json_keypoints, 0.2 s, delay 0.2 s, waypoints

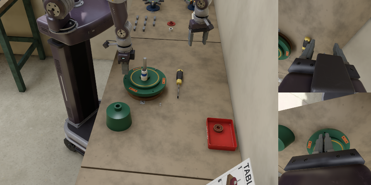R 325 -86 107, 0 -1 -100, -50 87 0, 8. L 517 269 154, 0 1 -100, 69 72 0, 64. Base. Camera 1014 -917 944, -44 60 -67, 81 59 -1
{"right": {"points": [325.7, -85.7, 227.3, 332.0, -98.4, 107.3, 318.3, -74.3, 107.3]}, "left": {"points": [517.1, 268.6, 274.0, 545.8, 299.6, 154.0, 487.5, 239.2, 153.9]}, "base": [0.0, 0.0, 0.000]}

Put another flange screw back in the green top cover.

{"right": {"points": [324.2, -85.1, 226.8, 329.0, -93.4, 106.8, 319.1, -76.0, 106.9]}, "left": {"points": [517.1, 268.6, 274.1, 545.8, 299.4, 154.1, 487.3, 239.1, 154.1]}, "base": [-0.4, 0.5, 0.001]}
